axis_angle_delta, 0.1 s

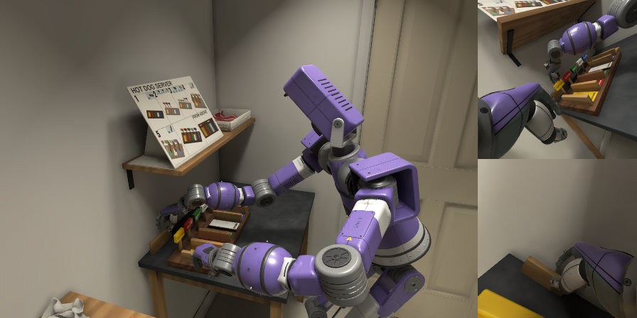R 714 -220 84, 16 -8 -98, 87 -46 18, 5, tips 19 45 122, 21 90 125, 5 40 64, -10 38 58. L 552 100 127, 16 -30 -94, -46 82 -35, 28, tips 14 -25 125, 21 -68 125, 4 -68 125, -13 -69 122. Base. Camera 523 907 792, -9 -94 -34, -99 11 -2

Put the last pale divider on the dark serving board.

right position: 0.1 -0.1 -0.1; gripper: 0.5; thumb: 0.0 0.0 0.0; middle: 0.0 0.0 0.0; ring: 0.0 0.0 0.0
left position: 0.0 0.0 0.0; thumb: 0.0 0.0 0.0; index: 0.0 0.0 0.0; middle: 0.0 0.0 0.0; ring: 0.0 0.0 0.0
base: 0.0 0.0 0.0
